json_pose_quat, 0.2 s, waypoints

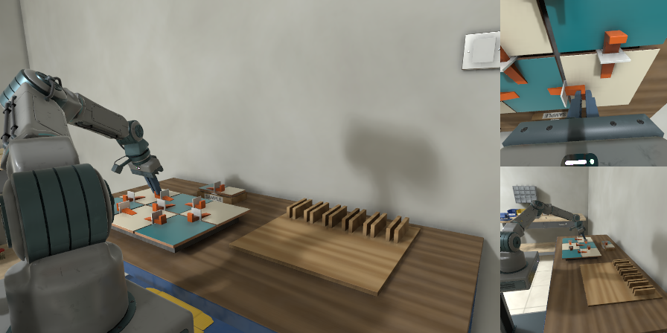R 576 472 886, 40 1 -92, -1 100 1, 7. Base. Camera -134 -457 1202, 78 58 -21, 59 -81 -2
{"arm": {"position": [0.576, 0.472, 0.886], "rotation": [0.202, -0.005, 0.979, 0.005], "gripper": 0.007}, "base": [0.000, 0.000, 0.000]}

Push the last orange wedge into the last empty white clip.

{"arm": {"position": [0.578, 0.452, 0.876], "rotation": [0.192, 0.001, 0.981, -0.012], "gripper": 0.000}, "base": [0.000, 0.000, 0.001]}
